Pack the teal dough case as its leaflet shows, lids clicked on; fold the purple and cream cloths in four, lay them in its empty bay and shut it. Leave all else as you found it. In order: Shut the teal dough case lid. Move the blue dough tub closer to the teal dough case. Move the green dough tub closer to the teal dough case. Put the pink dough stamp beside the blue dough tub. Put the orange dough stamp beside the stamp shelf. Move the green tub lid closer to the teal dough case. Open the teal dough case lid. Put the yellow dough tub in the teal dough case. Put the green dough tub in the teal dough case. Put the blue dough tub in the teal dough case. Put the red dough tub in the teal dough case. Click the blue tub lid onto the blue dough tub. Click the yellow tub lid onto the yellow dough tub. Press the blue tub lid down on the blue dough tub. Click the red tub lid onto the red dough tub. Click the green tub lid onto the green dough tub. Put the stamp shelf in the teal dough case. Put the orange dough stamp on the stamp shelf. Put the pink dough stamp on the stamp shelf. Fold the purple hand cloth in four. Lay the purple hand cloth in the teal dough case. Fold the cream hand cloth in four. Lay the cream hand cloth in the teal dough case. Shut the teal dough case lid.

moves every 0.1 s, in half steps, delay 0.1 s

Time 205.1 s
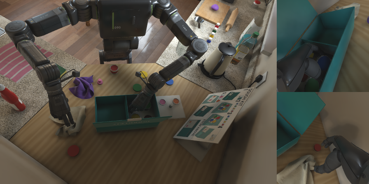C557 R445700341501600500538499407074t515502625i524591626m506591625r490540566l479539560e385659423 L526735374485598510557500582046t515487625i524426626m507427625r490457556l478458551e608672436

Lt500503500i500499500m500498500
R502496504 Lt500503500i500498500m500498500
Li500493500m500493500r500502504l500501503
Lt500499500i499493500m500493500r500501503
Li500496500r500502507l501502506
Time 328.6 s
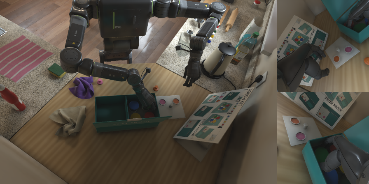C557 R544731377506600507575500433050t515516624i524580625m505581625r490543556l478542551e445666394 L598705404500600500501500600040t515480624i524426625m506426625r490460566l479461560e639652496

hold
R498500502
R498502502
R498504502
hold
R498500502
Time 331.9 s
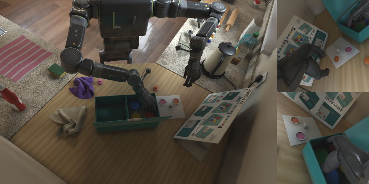C557 R545731377506600507575500433063t515508625i524586626m506586625r490541566l479539560e445666394 L598705404500600500501500600040t515480624i524426625m506426625r490460566l479461560e639652496

R498464500
R498456502
R498442502
R498432502
R498436502e496458498
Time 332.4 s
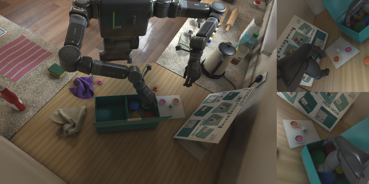C557 R545723377506600507575500433063t515508625i524586626m506586625r490541566l479539560e445662394 L598705404500600500501500600040t515480624i524426625m506426625r490460566l479461560e639652496

R498450504
R498472504
hold
R498496500
hold
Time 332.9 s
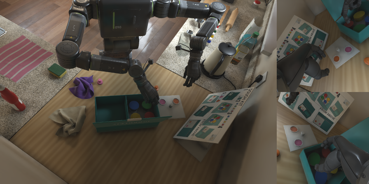C557 R545713377506600507575500433063t515508625i524586626m506586625r490541566l479539560e444656393 L598705405500600500501500600040t515480624i524426625m506426625r490460566l479461560e639652496

hold
R485484506t500501500i500499500m500499500 L493502495
R469470510t500507500i499496500m500496500r500500499l500500499 L487510488
R440460511498504500500t500501500i499500500m500499500r500499500l501500500 L481518477
R418466508500508502500t500506500i500497500m500496500r500500499l500500499 L478524469
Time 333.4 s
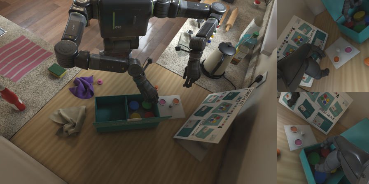C557 R543710377506600507575500433060t515509625i524584626m506585625r490541566l479539559e442655394 L597706403500600500501500600040t515480624i524426625m506426625r490460566l479461560e639652495

R401474502500512502500t500499500i500499500m500499500r500500501l500500501 L474526465
R395482499500514502500t500505500i500497500m500497500r499500500l500501500e411482521 L474528465
R396488497498514502500t500499500m500499500r500500501l500500501 L476528465
R396490497498514504500t500505500i500498500m500497500r500500499l500500499 L478526465
R394490497498514504500t500499500m500499500r500500501l500499500 L476526465
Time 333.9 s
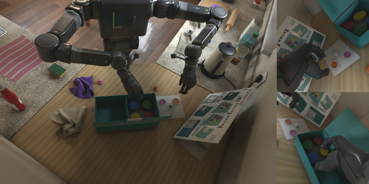C557 R521705378506600505568500427053t515514625i523581626m506581625r490540566l479539559e422651398 L592712395500600500501500600040t515480624i524426625m506426625r490460566l479461560e638653484

R396490497500516504500t500501500i500498500m500498500 L476526465
R394490497500516502500m500499500r500500501l500500501 L474528465t500495500i500502500m500502500r500500499l500500499
R394492497500516502500t500501500i500498500m500498500e419492553 L478528467t500499500i500501500m500501500r500501500l501500500
R394490497498514504500t500505499i500498499m500498499r500500499l500501500 L481528474t500495500i500502500m500502500r500500499l500500499e487502460
R396490497498514504500t500502500i500498500m500498500 L486526480t500502500i500499500m500499500r500500501l501500500e489502471
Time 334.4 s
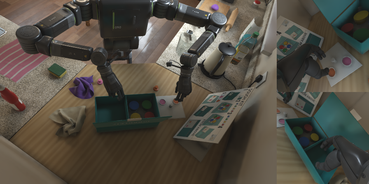C557 R497703376504600503558500419050t515515625i523579626m506579625r490540567l478539560e402650408 L587719387500600500501500600036t515478624i524427625m506427625r490460566l479461559e635655472

R398490498498514504500t500505500i500497500m500497500 L490522487i500499500
R394492497500516504500t499500500i500498500m500499500l501500500 L493524491m500499500l500500501
R396490497500514504500t500505500i500498500m500498500 L493522493
R396488497498514502500t500499500i501500500m500500501 L495522493
R396490497498514502500t500504499i500498500m500498500 L497522494
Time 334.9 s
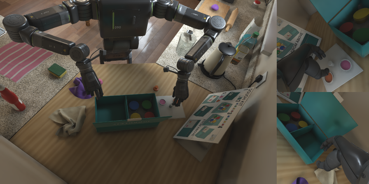C557 R472701375502600502548500412042t515519624i523576625m506576625r490540566l479539560e385650424 L584726383500600500501500600038t515479624i524426625m506426625r490460567l479461560e633656467

R398490498498516502500t500499500i501500500m500499500 L497522494
R415492500500512504500i500499500 L497518496
R437494500500510504500 L498512498
R466496500 L500506500
hold
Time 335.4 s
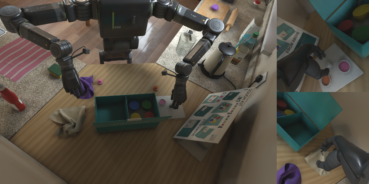C557 R450700375500600500539500408040t515520624i524574625m506575625r490540566l479539560e374653440 L583730381500600500501500600038t515480624i524426625m506426625r490460567l478461560e632659464

R500498500500500500500
hold
hold
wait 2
R504498502
hold
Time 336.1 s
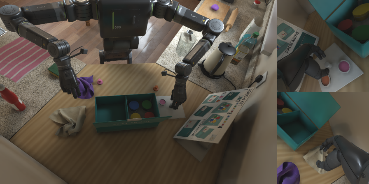C557 R449700374500600500538500407040t515520624i524574625m506575625r490540566l479539560e374653441 L583731381500600500501500600038t515480624i524426625m506426625r490460567l478461560e632659464

hold
hold
L502504500
L504510500t500496500i500502500m500502500r500500499l500500499
L504518498500502500500t500499500i500501500
L504524498t500494500i500503500m500503500
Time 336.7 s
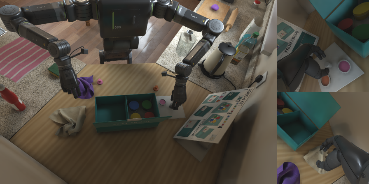C557 R449700374500600500538500407040t515520624i524574625m506575625r490540566l479539560e374653441 L584732381500600500501500600036t515478624i524427625m506427625r490460566l478461560e632659464

L502524498t500501500i500500501m501500500l501500500
L502522500m500499500
L500518502i500499500
L500518502
L500516502
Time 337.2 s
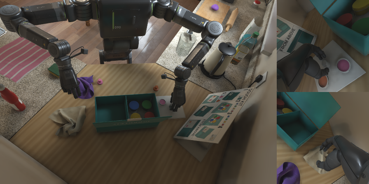C557 R449700374500600500538500407040t515520624i524574625m506575625r490540566l479539560e374653441 L584738381500600500502500600036t515478624i524428626m506427625r490460566l479461559e631662463

L502512502
hold
hold
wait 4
L502498500
hold
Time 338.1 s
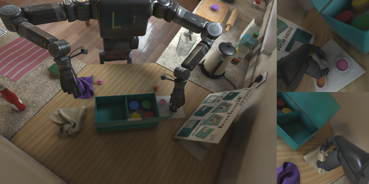C557 R449700374500600500538500407040t515520624i524574625m506575625r490540566l479539560e374653441 L584740381500600500502500600036t515478624i524428625m506427625r490460566l479461559e631663463

hold
hold
Lt500498500i500503500m500502500
Lt500496500i500505500m500505500
Lt500496500i500505500
Lt500496500i500505500m500505500
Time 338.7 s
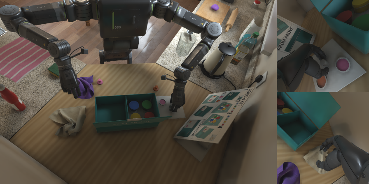C557 R449700374500600500538500407040t515520624i524574625m506575625r490540566l479539560e374653441 L585740380500600500502500600030t515476624i524431625m506431625r490460566l479461559e631663463

Lt500497500i500505500m500505500
Lt500497500i500505500m500505500
Lt500497500i500506500m500505500
Lt500497500i500506500m500505500
Lt500496500i500506500m500505500
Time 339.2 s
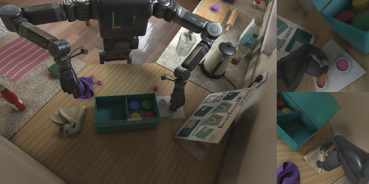C557 R449700374500600500538500407040t515520624i524574625m506575625r490540566l479539560e374653441 L585740380500600500502500600018t515471624i524439626m506438625r490460566l479461559e631663463

Lt500496500i500506500m500505500
Lt500501500i500501499m500505500
Lm500505500
Li499500499m500505500
Lt500495499i499503499m500501499
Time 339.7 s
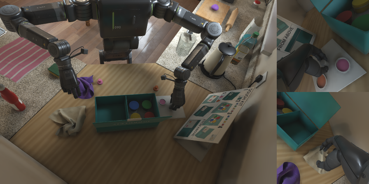C557 R449700374500600500538500407040t515520624i524574625m506575625r490540566l479539560e374653441 L584740380500600500502500600013t515472624i524442625m506445626r490460566l479461559e631663463

Lt501487497i499506499m500503498r500500498l500500498
Lt501483496i499507498m500504497r500500497
Lt501483495i498508497m500506497r500500497l501500497
Li498509497r500500497
Lr500500497l501499498
Lr500500497l500500498
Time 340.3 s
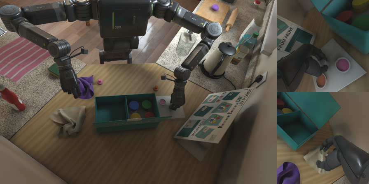C557 R449700374500600500538500407040t515520624i524574625m506575625r490540566l479539560e374653441 L585740380500600500502500600009t515469624i524443626m507446625r490460562l479461556e631663463

Lr500500497l500500498
hold
L500496502r500499497l500499498
L502492502
L502484502
L502476502t502485495r499499499l500499499
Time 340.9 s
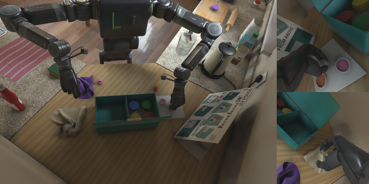C557 R449700374500600500538500407040t515520624i524574625m506575625r490540566l479539560e374653441 L585740381500600500502500600009t515469624i524443626m507446625r490459557l479460552e631663463

L502466500
L502456500e505476507
L502442502t502483495i497511496m499507496r500498499l500499499e503470504
L500430502t503481494i497512495m499508496e507466511
R500498502 L500422502t503479493i497513495m499509495e507466511
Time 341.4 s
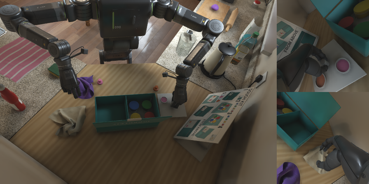C557 R449700374500600500538500407040t515520624i524574625m506575625r490540566l479539560e374652441 L585732380500600500502500600009t515468624i524442626m507446625r490458556l478458551e632659465

L500418502
L500418502
L500418502
L488428497
L467448490
